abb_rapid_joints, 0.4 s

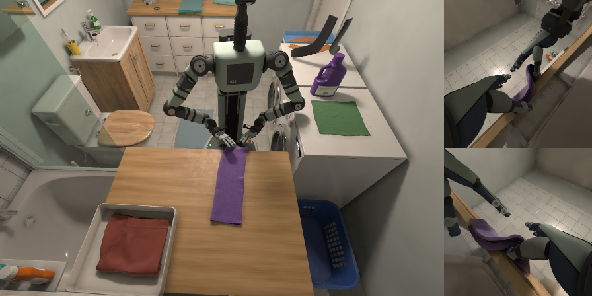R joints 27 46 74 115 -71 7 -152, 397 -80 835, 73 35 -59, 53 25 81, 74, tips 18 33 104, 21 116 87, 4 124 91, -14 117 86. L joints 26 36 70 105 -68 -1 -150, 362 6 803, 67 -50 -55, -44 33 -83, 79, tips 17 -28 107, 21 -116 87, 3 -124 91, -14 -118 86. Torso joints 740. Base. Camera 1093 -201 1821, -58 6 -81, 10 99 0
T_ROB_R: MoveAbsJ [27.3,45.6,73.8,115.2,-71.2,6.7,-152.1], vmax, fine, tool0;
T_ROB_R: g_MoveTo 73.7;
T_ROB_R: Set_thumb [17.7,33.4,103.8];
T_ROB_R: Set_index [21.4,116.0,86.9];
T_ROB_R: Set_middle [3.8,123.5,90.7];
T_ROB_R: Set_ring [-13.7,117.4,86.4];
T_ROB_L: MoveAbsJ [26.5,36.0,69.7,104.9,-67.8,-0.5,-150.4], vmax, fine, tool0;
T_ROB_L: g_MoveTo 79.2;
T_ROB_L: Set_thumb [17.4,-27.9,106.8];
T_ROB_L: Set_index [21.5,-115.7,87.2];
T_ROB_L: Set_middle [3.2,-123.8,91.0];
T_ROB_L: Set_ring [-13.9,-117.5,86.1];
Set_torso [739.6];
Set_base [0.0,0.0,0.0];

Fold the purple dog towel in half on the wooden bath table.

T_ROB_R: MoveAbsJ [27.5,43.5,74.0,114.4,-71.3,7.9,-153.0], vmax, fine, tool0;
T_ROB_R: g_MoveTo 73.2;
T_ROB_R: Set_thumb [17.7,33.7,103.8];
T_ROB_R: Set_index [21.3,116.7,85.1];
T_ROB_R: Set_middle [3.6,122.8,91.3];
T_ROB_R: Set_ring [-13.8,117.3,86.6];
T_ROB_L: MoveAbsJ [26.5,36.1,69.7,105.0,-67.8,-0.5,-150.4], vmax, fine, tool0;
T_ROB_L: g_MoveTo 79.6;
T_ROB_L: Set_thumb [17.4,-27.7,106.8];
T_ROB_L: Set_index [21.5,-116.6,86.2];
T_ROB_L: Set_middle [3.2,-123.1,91.3];
T_ROB_L: Set_ring [-14.1,-116.7,87.1];
